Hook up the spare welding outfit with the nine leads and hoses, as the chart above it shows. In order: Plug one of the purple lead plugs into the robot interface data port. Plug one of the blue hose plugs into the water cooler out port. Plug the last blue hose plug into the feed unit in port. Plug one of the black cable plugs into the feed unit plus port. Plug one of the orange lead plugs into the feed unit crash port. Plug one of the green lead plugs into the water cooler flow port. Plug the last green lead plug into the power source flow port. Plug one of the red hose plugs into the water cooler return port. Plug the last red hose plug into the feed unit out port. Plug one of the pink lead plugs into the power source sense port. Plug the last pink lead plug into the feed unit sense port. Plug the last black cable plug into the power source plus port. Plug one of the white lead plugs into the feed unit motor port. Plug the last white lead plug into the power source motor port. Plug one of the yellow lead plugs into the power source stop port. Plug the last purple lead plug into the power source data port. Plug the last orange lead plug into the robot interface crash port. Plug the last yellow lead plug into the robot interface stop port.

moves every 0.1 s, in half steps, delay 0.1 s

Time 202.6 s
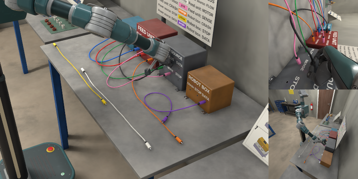C534 R542718621563568538445504583004t521533607i519559607m507545563r490543556l478541551e470635551

R508496502t500513493i502487493
R500496500500500500500t499500500i500499500
R498498499t499499500i499501500
R496496499t499498500i497501500
R489484495t500497500i500501499
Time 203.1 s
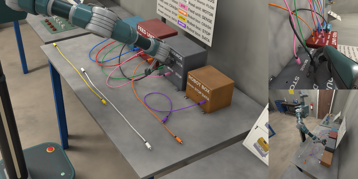C534 R542718621562568538445504583006t522532607i520561608m507545563r490543556l478541551e470635550

R478468489t500497500i500502500
R461458478t498495500i498506500m500499504r500500503l500500502
R448456470t497497500m500499506r500499503l500499503
R443464468t497499500r500498507l501498506
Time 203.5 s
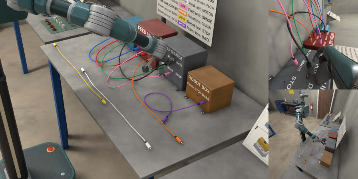C534 R538713619563568538445504583011t521528607i519563608m507545563r490543556l478541551e468630543

R448474472t498500500m500500506r500499504l500499503
R467488484m500500506
R487496496t499500500r500500502l500500502
hold
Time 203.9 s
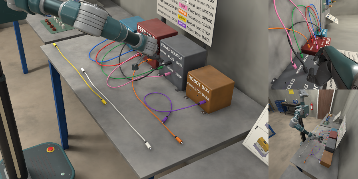C534 R528708613563568538445504584014t518527607i518567608m507544571r490541562l478540556e463624533

Rr500500502
R494498498r500500502l501500502
R476496489r500500502
R455496476
